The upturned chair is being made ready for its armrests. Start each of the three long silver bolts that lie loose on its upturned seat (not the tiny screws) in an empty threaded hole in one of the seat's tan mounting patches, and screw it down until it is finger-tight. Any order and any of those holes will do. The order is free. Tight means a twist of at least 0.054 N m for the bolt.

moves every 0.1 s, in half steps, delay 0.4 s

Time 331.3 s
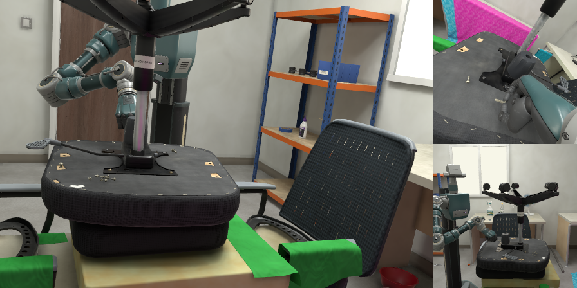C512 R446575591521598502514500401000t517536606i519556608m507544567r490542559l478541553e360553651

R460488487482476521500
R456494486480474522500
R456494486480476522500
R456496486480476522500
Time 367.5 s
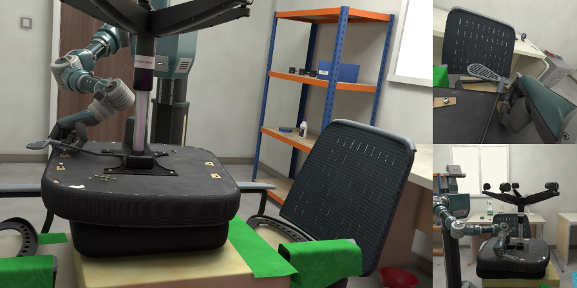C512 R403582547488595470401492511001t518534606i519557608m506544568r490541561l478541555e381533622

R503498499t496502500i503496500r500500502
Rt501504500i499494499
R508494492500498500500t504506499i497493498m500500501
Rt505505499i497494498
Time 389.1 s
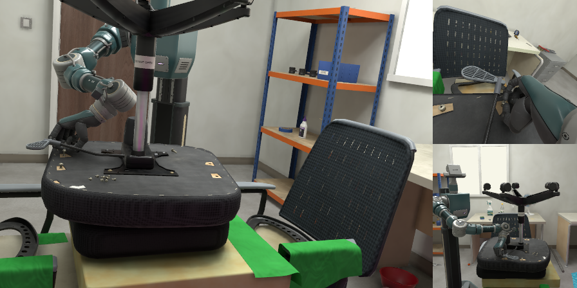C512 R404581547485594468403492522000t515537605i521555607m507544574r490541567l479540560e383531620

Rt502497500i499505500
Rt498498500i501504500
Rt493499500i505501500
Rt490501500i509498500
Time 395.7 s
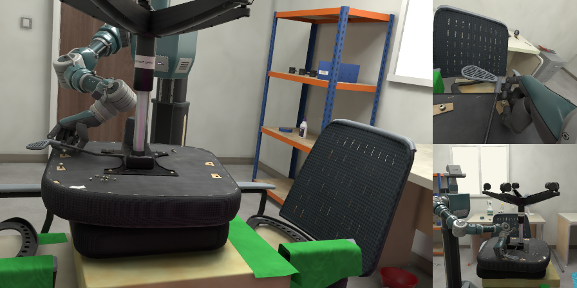C512 R404581547485594468403492522002t509534606i527558607m507544574r490541567l479540560e383531620

Rt505506499i496495499
Rt504504500
hold
hold
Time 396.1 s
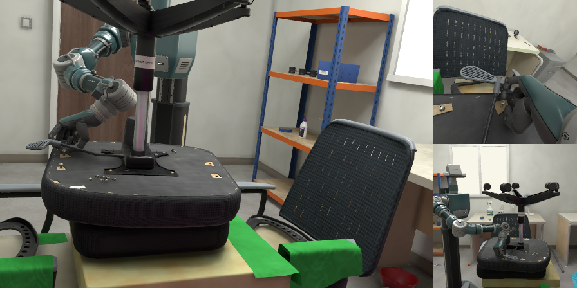C512 R404581547485594468403492522000t509536606i527555607m507544574r490541567l479540560e383531620

Rt503501499
Ri499497498
hold
hold
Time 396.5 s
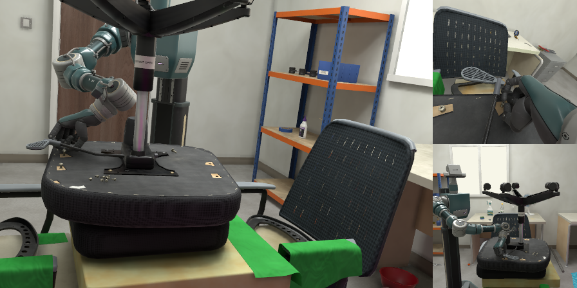C512 R403581547485594468403492522000t512539606i525553608m507544574r490541567l479540560e383531620

Ri498498499
hold
Rt499497500i501502500
Rt497496500i503504500
hold
Ri503502500
Rt498499500
hold
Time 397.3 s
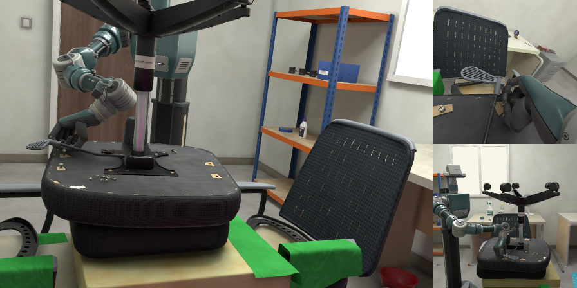C512 R404581547485594468403492522000t512538605i524554607m507544574r490541567l479540560e383531620

Rt499500500i501499500
Rt501502500i500498500
Rt503505500i498496500
Rt504506499i496495499
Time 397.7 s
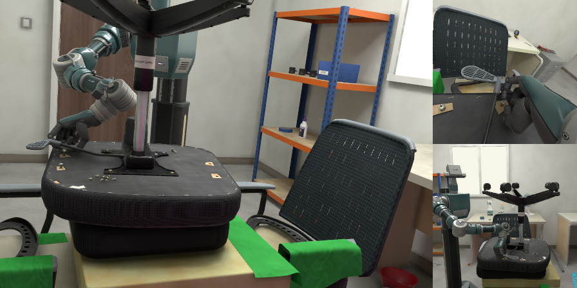C512 R404581547485594468403492522001t508535605i527557607m507544574r490541567l479540560e383531620

Rt505504500
Rt503502500
hold
hold
hold
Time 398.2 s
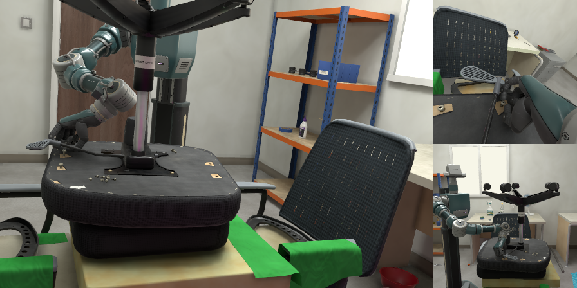C512 R403581547485594468403492522000t511539605i525553607m507544574r490541567l479540560e383531620

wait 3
Rt503501499
Rt502501499
Rt499498500i501500500
Rt497496500i503503500
Rt497496500i503504500
Rt500496500i500505500
Rt504497500i496505500
Rt507497500i494504500
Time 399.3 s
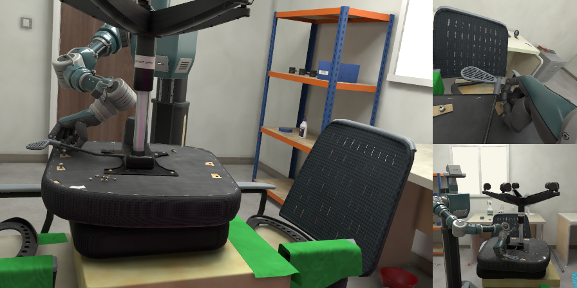C512 R404581547486594468403492522000t510537606i526555607m507544574r490541567l479540560e383531620

Rt507498500i494502500
Rt499500500i501500500
Rt500499501i498501501r500499499l500499500
Rt501499501i497502501
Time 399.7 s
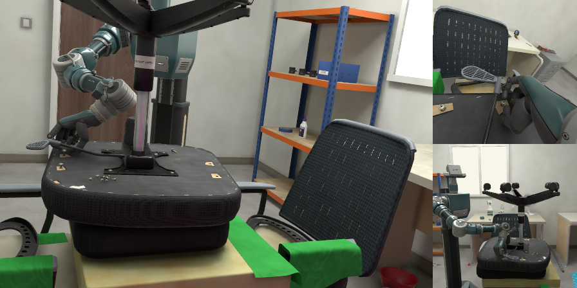C512 R404581547485594468403492522004t513533605i523560607m507544574r490541567l479540560e383531620

R502500501
R502502501497504501500
R503502499492508503500
R503502499490510502500
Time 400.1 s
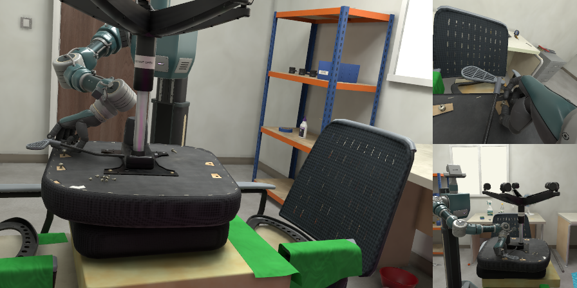C512 R404581547485594468403492522006t516532606i519562608m507544574r491540566l479540560e383531620

R503502499490508502500
R503502499493506501500
hold
hold
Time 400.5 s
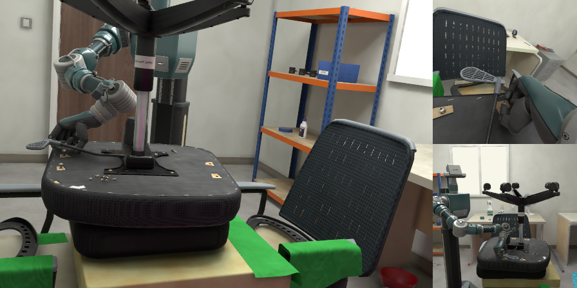C512 R404582546483592465404492526007t517532606i518563608m507544574r491540566l479539560e385532620

hold
hold
hold
R500498504
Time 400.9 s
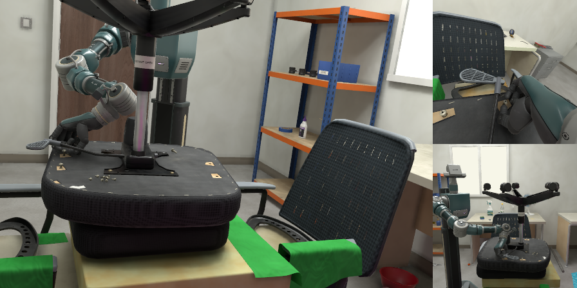C512 R404582546481591463405492529007t517532606i518563608m507544574r491540566l479539560e386533620

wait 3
Rt500503500i500497500
Rt500505500i500494500
hold
Ri501494499
Rt500497500i500499499
Rt501499499i501497498m500499499r500500499l500500499
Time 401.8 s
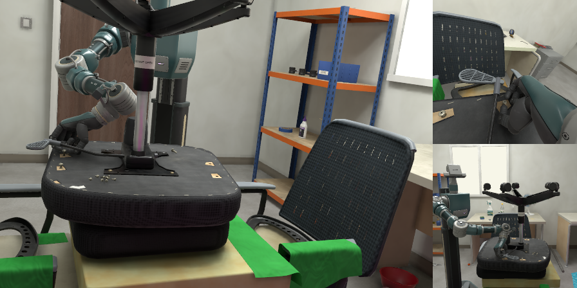C512 R404582546481591463405492529003t517534606i518560608m507544574r491540566l479539560e385533620

Rt501501498m500500497r500500497l500500497
R502500501i501496498
Rt500502499m500500497r500500497l500500497
Rm500500497r500500497l500500498
Rm500500497l500500498
Rm500500497r499501498l500501498
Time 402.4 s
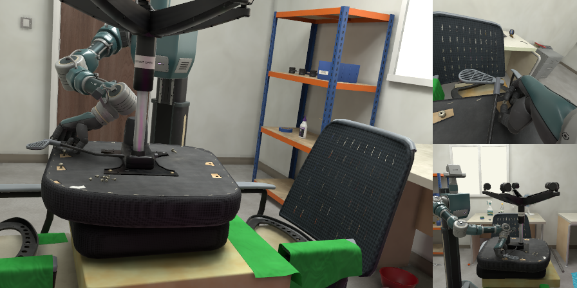C512 R403582546481591463405492529000t518535605i519556608m507544572r491540563l479539557e385533620

Rm500500497
Rr499501499
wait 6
Ri500500499m500500501r500500501l500500501
Rt500498500i500504500m500500502r500500502l500500502
Rt499498500i501504500m500500503r500500503
Rt496498500i504502500m500500503r500500503l501500502
Rt493500500i507499500m500500503l501499502
Rt492502500i508497500r500500502
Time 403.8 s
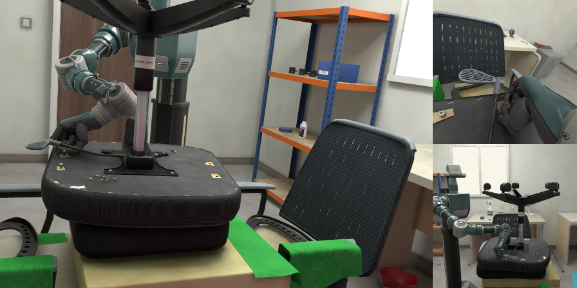C512 R404582546481591463405492529001t517535605i519558608m507544567r490541561l478541555e385533620

Rt494503500i505497500m500500502l500500501
Rt498504500i501496500r500500502l500500501
Rt502505499i497494499l500500501
Rt505506499i496493499m500500501
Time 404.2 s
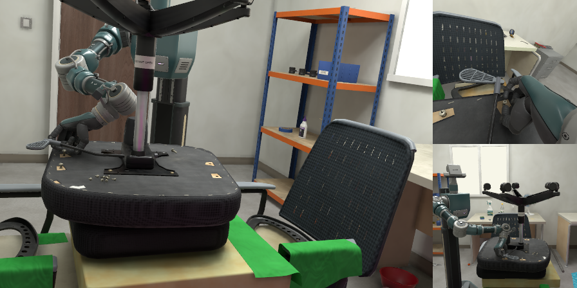C512 R404582546481591463405492529003t511533606i526559608m507544571r490541564l479540558e386533620

Rt505504499i497495498
Ri497497498l500500501
Rt504501499
Rt504501499i496497498r500500501
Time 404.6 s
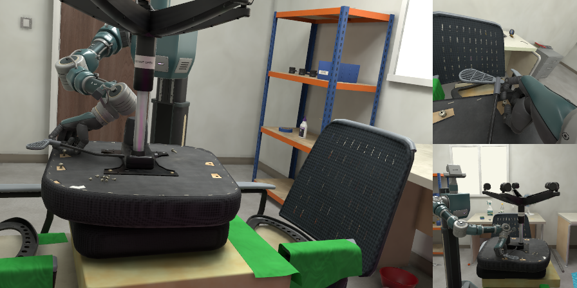C512 R404582546481591463405492529000t510539605i526554608m507544572r490541566l478540559e385533620

Rt505501499i497497498m500500501
Rt505502499i496497498
Rt505502499
Rt505503498
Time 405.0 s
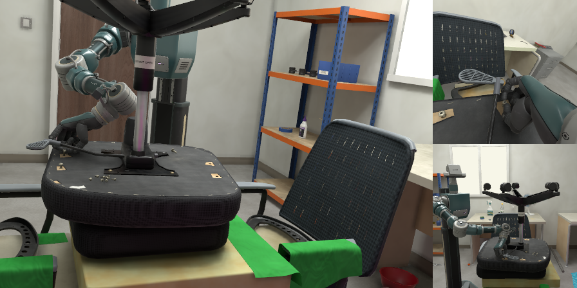C512 R403582546481591463405492529000t513537606i523555608m507544573r490541566l478540560e385533620

Ri499497498
Rt503499499i499501499
Rt502498499i499504499
Rt501497500i499505500
